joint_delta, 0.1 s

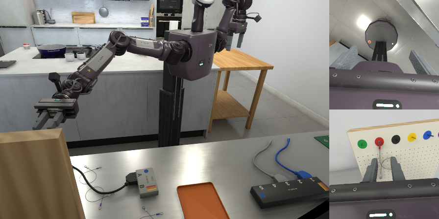R joints 59 120 -103 62 30 9 -59, 234 -950 332, 72 -69 -8, -69 -72 0, 26. L joints 170 11 -112 104 -60 75 -172, 306 -18 445, 0 0 -100, 0 -100 0, 110. Torso joints 749. Base. Camera 777 -1061 655, -59 65 -49, 73 69 4

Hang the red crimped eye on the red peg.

R506542484547515500491500 L500497498497500501498500 B500500500
